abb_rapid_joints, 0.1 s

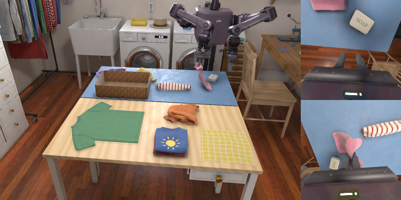R joints 118 19 -119 82 -75 28 150, 552 -114 158, 0 0 -100, -1 -100 0, 9. L joints 118 27 -119 106 -69 19 76, 464 109 113, 0 0 -100, -100 0 0, 34. Torso joints 665. Base. Camera 2231 -319 870, -85 -8 -51, -9 100 0
T_ROB_R: MoveAbsJ [117.8,18.9,-119.2,81.7,-74.6,28.2,150.2], vmax, fine, tool0;
T_ROB_R: g_MoveTo 8.6;
T_ROB_L: MoveAbsJ [117.7,27.3,-118.5,105.9,-69.0,18.9,76.1], vmax, fine, tool0;
T_ROB_L: g_MoveTo 34.0;
Set_torso [664.6];
Set_base [0.0,0.0,0.0];

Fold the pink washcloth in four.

T_ROB_R: MoveAbsJ [121.0,18.9,-120.6,81.2,-75.6,31.3,148.7], vmax, fine, tool0;
T_ROB_R: g_MoveTo 5.9;
T_ROB_L: MoveAbsJ [117.8,27.3,-118.5,105.9,-69.0,18.9,76.1], vmax, fine, tool0;
Set_torso [663.7];
Set_base [-0.1,-0.2,0.0];
